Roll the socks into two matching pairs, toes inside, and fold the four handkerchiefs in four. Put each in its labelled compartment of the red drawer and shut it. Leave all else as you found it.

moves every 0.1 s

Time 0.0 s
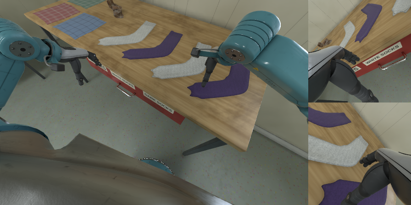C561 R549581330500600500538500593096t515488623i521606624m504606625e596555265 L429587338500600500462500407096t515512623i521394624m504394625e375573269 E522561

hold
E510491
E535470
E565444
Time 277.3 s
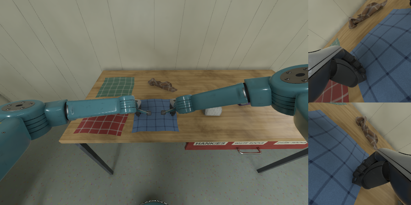C545 R524626355500600504500496600000t515541624i521554626m504553625e580540301 L474626355500600503499503400000t515458623i521444625m504444625e410562298 E500545

Rt500505500i500494499m500496500 Lt500499501i500503501m500504501
Rt500506500i500494499m500496501 Lt500497500i500504500m500504500
Ri500496499m500498500 Lt500496500i500505500m500505500
Rt501512496i499492497m500496498 Li500506499m500505500
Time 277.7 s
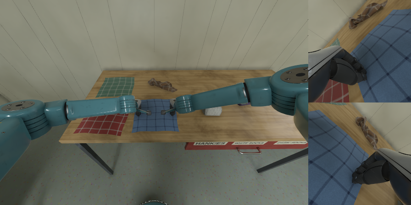C545 R524626356500600504500496600000t515542626i522551626m504550626e580540301 L474626355500600503499503400000t515457625i521447626m504449625e410562298 E500545

Rt503527489i497482492m501490495 Lt500496500i500507499m500505500
Rt505539480i496473486m501486493 Lt501488495i499510496m500504497
Rt506540478i495472485m501486492 Lt503473488i497519491m501508495
Rt506539478 Lt505460478i496526486m501512492
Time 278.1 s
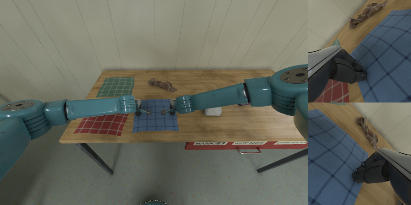C545 R524626355500600504500496600000t514547624i522549625m505547625e580540301 L475626355500600503499503400000t515457625i522451625m504453624e410562298 E500545

Rm501487492 Li496525486
hold
Ri495474485
Ri495474485
hold
Rt507537479
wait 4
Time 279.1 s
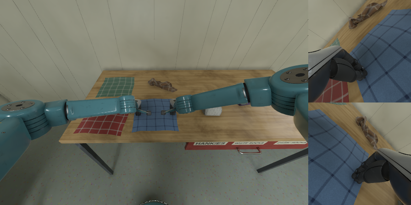C545 R524626355500600504500496600000t513548624i522548625m503547625e580540301 L474626355500600503499503400000t514452624i522451625m504453624e410562298 E500545

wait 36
R500500501
hold
hold
hold
hold
hold
hold
hold
hold
hold
hold
hold
hold
hold
R500497500 L500497500
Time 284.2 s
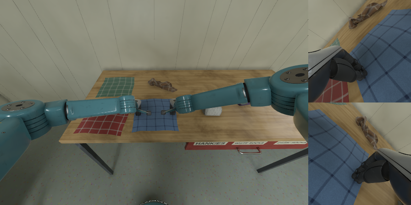C545 R524626356500600504500496600000t513548624i522548625m503547625e580540301 L474626355500600503499503400000t514452624i522451625m504453624e410562298 E500545

R500493500i495475486 L500493500t506466480
R500494501t505526487i497483491m501493495 L500494501t505476488i497517492m501506496
R500498502499500500500t503511495i498492496m501497498 L500497502t503492496i498507497m500501499
R500500503t502492500i500505500m501507500 L501499503t501510500i499493500m500490501
